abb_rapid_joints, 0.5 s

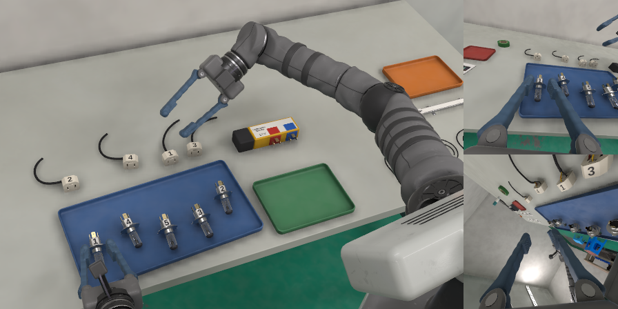R joints 53 59 -50 57 -74 94 16, 614 -408 156, 28 84 -46, -76 -9 -64, 46. L joints 36 23 -68 103 3 -42 64, 582 -94 71, 74 -60 -31, -64 -77 0, 31. Camera 114 359 1056, 29 -61 -74, -86 -50 8
T_ROB_R: MoveAbsJ [53.1,59.0,-50.5,56.6,-73.7,94.0,16.4], vmax, fine, tool0;
T_ROB_R: g_MoveTo 46.4;
T_ROB_L: MoveAbsJ [36.0,22.9,-68.4,103.0,3.0,-42.4,63.7], vmax, fine, tool0;
T_ROB_L: g_MoveTo 31.3;

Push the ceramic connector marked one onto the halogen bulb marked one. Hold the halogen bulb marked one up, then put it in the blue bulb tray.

T_ROB_R: MoveAbsJ [68.5,56.9,-68.3,69.7,-108.9,91.6,25.9], vmax, fine, tool0;
T_ROB_L: MoveAbsJ [36.0,23.0,-68.5,103.0,3.1,-42.3,63.6], vmax, fine, tool0;
